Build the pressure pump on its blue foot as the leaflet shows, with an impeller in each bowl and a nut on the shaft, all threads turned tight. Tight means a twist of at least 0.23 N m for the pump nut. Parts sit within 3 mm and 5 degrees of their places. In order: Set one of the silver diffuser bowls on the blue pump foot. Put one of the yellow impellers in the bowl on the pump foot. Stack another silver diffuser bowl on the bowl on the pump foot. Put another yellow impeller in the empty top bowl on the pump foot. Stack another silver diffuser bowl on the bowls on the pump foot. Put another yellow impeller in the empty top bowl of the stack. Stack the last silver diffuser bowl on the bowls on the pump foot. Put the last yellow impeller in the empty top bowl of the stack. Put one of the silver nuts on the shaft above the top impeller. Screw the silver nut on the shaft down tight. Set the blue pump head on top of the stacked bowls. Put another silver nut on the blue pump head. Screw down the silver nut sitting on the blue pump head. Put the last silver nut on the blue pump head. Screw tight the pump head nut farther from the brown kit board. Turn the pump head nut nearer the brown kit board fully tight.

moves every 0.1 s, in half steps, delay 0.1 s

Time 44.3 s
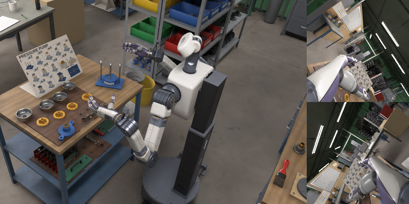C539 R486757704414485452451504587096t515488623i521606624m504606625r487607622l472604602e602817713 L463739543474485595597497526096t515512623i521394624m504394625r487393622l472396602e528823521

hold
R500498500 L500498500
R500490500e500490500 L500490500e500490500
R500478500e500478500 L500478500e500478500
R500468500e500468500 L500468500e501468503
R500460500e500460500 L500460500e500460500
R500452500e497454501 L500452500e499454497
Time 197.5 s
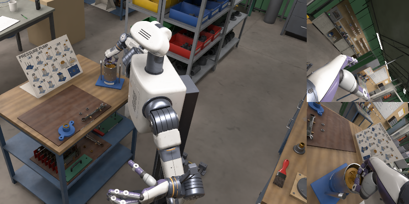C539 R457789697498600509404500472005t518532606i519560608m507544572r490540564l479539557e525736635 L499681382410485540541497591096t515512623i521394624m504394625r487393622l472396602e557765419

Rm500500497r500500497l501501498
Ri503482489m500500497l501501498
Rm500500497r500500497l500500498
hold
R502506501500514500500m500500497r500501497l500500498
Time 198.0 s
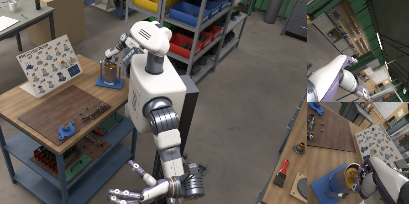C539 R457789697497600509404500472004t518533606i519560609m507544568r490540560l479540554e525735635 L499681382410485540541497591096t515512623i521394624m504394625r487393622l472396602e557765419

R502510501500530500500
R502510501500548500500m500500497l500501498
R502510501500560500500
R501510503500564500500t504517490m500501498r499501499
R501510503500566500500
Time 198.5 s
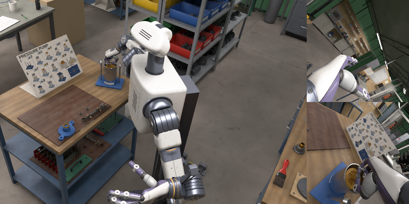C539 R457789696500600509400500501005t515533607i520560609m507544564r490541557l479541552e531738631 L499681381410484540541497591096t515512623i521394624m504394625r487393622l472396602e557765419

R503510505500560500500
R503510505500552500500r500501499l500501499
R503510505500532500500
R503510505500516500500
Rt510518490r500501500
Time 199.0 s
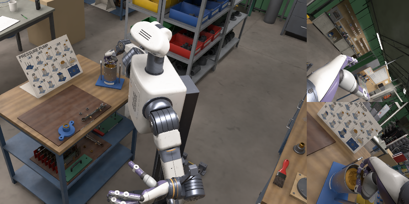C539 R457789696504600509410500544005t512532607i520560609m507545563r490542556l478542551e536741626 L499682381410484540541497591096t515512623i521394624m504394625r487393622l472396602e557765419

hold
R502510507498502499500
hold
Rt511518489
R504510506500506500500
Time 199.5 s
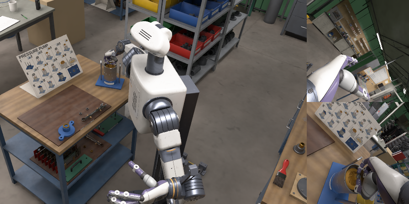C539 R457789696504600508411500546005t512532607i520560609m507545563r490543556l478542551e536741626 L499681381410484540541497591096t515512623i521394624m504394625r487393622l472396602e557765419

R504510506500514500500
R504510508500520500500
R504510508
hold
hold
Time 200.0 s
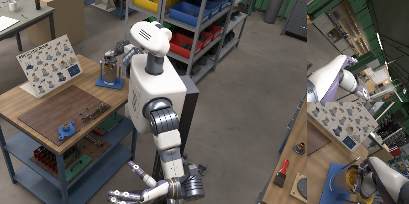C539 R457789696504600508415499553006t516532607i520560608m507545563r490543556l478542551e536742625 L499681381410484540541497591096t515512623i521394624m504394625r487393622l472396602e557765419

R506510508498528499500
R506510508498550499500
R506508508500542500500
Ri502485492
R510506508
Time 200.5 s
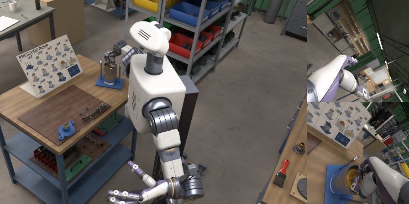C539 R456789696506600507430499571004t521533606i520558607m507545563r490543556l478542551e534746623 L498681381410485540541497591096t515512623i521394624m504394625r487393622l472396602e557765419

hold
hold
R513504511499498497500t502509495i502492496
R513502511499492497500t500499500i500499500
R514500509500488500500t500498500i500502500
R512498508500488500500t499495500i499504500
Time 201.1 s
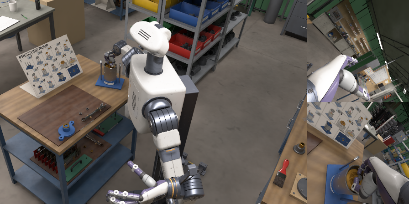C539 R456789696506600506428500569004t521532607i519558607m507545563r490543556l478542551e534745624 L498681381410485540541497591096t515512623i521394624m504394625r487393622l472396602e557765419

R512498508500490500500t498494500i499508500m500499503r500499502l500499501
R503498503500492500500t498495500i499507500m500499507r500499504l501497503
Rt498499500i499505500m500498507l500498504
Ri500501500m500499507r500499507l501498506
Rm500500505r500499505
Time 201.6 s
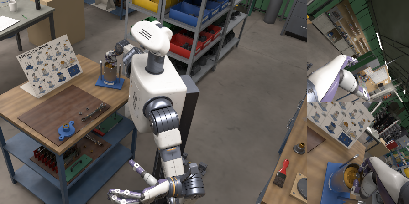C539 R458789697506600507422500563015t519526607i517567608m507544568r490542559l478540553e536743625 L499681382410484540541498591096t515512623i521394624m504394625r487393622l472396602e557765419

R500500500r500499505l501500504
Rm500501502l500500502
R502492501l500500502
R500476500
R498456499
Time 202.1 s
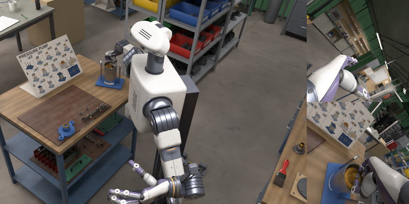C539 R458789697506600507422500563013t518527607i518567608m507544574r490540566l479539559e536743625 L499681382410485540541497591096t515512623i521394624m504394625r487393622l472396602e557765419

R498442499
R500438500e496496505
R502448501e489506501
R500466500
hold
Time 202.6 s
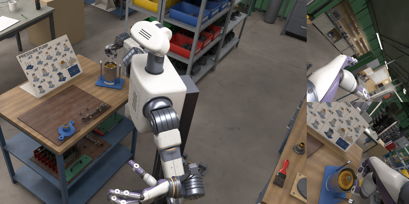C539 R458775697506600507422500563013t518527607i518567608m507544574r490540566l479539560e535741626 L499681382410484540541497591096t515512623i521394624m504394625r487393622l472396602e557765419

hold
hold
hold
R500518500500508500500
R500536500500516500500
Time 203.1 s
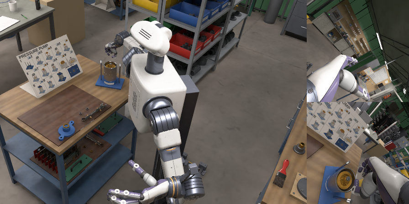C539 R458774697506600507423500563013t518527607i518567608m507544574r490540566l479539560e535741627 L499681382410485540541497591096t515512623i521394624m504394625r487393622l472396602e557765419

R501548498500518500500
R501548498500518500500
R500542500500514500500
R500536500499510502500
R500530500
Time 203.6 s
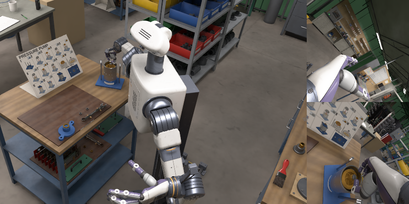C539 R458785697507600506432500574013t518527607i518567608m507544574r490540566l479539560e533746623 L499681382410485540541497591096t515512623i521394624m504394625r487393622l472396602e557765419

R500524500500502500500
R500514500
hold
hold
hold
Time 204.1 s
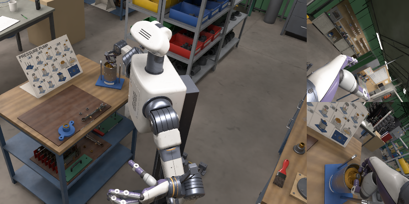C539 R458789696506600505434500575013t518527607i518567608m507544574r490540566l479539560e533748622 L499681382410485540541497591096t515512623i521394624m504394625r487393622l472396602e557765419

Rt500505500i501495500
R497500501502500501500
Ri500495500
Ri500495500
Rt500497499i500495500
Ri500497500
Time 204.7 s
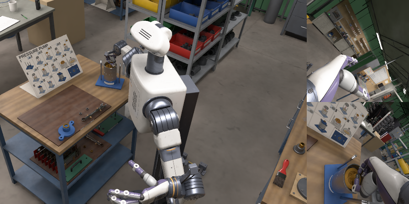C539 R458789697506600506434499575006t518531607i518561608m507544574r490540566l479539560e532749622 L499681382410485540541497591096t515512623i521394624m504394625r487393622l472396602e557765419

Rt500505497i501495497m500500499r500500499l500500499
Rt501512495i502490493m500500497r500500497l501500497
Rt502517493i503486491
Rt502517492i503485491m500500497r500500497
Rm500500497r500500497l501500497
